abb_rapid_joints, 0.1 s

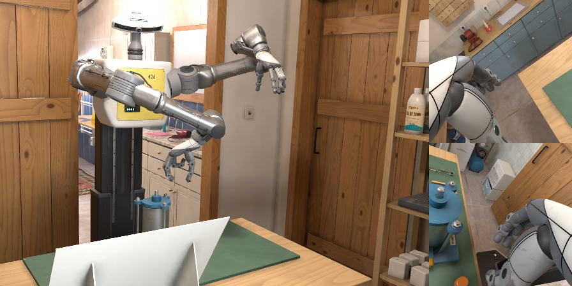R joints 87 20 -96 77 -73 102 20, 486 -12 230, 0 0 -100, -63 -78 0, 43, tips 14 21 134, 25 80 135, 7 81 135, -11 44 71. L joints 68 97 -40 137 86 -79 62, 521 342 553, 0 0 -100, -100 0 0, 104, tips 9 10 133, 25 -112 135, 7 -113 135, -11 -113 131. Torso joints 936. Base. Camera 1878 -829 626, -81 56 -16, 56 83 4
T_ROB_R: MoveAbsJ [87.3,20.0,-95.8,76.7,-73.2,101.5,20.5], vmax, fine, tool0;
T_ROB_R: g_MoveTo 43.1;
T_ROB_R: Set_thumb [13.7,21.1,133.9];
T_ROB_R: Set_index [25.5,79.7,135.4];
T_ROB_R: Set_middle [7.0,81.0,134.9];
T_ROB_R: Set_ring [-10.8,43.7,70.7];
T_ROB_L: MoveAbsJ [68.4,97.3,-39.9,136.6,85.7,-79.1,62.0], vmax, fine, tool0;
T_ROB_L: g_MoveTo 103.7;
T_ROB_L: Set_thumb [8.8,9.9,133.1];
T_ROB_L: Set_index [24.9,-112.5,134.8];
T_ROB_L: Set_middle [6.5,-112.5,135.3];
T_ROB_L: Set_ring [-11.4,-113.2,131.3];
Set_torso [936.1];
Set_base [0.0,0.0,0.0];

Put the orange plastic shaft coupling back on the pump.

T_ROB_R: MoveAbsJ [88.4,15.5,-99.7,80.6,-83.8,99.9,5.5], vmax, fine, tool0;
T_ROB_R: g_MoveTo 44.6;
T_ROB_R: Set_thumb [13.4,20.1,134.0];
T_ROB_R: Set_index [25.5,81.4,134.5];
T_ROB_R: Set_middle [7.0,80.9,135.0];
T_ROB_R: Set_ring [-10.8,43.7,72.0];
T_ROB_L: MoveAbsJ [68.4,96.8,-39.4,136.4,85.8,-79.7,62.0], vmax, fine, tool0;
Set_torso [933.6];
Set_base [0.0,0.1,0.0];
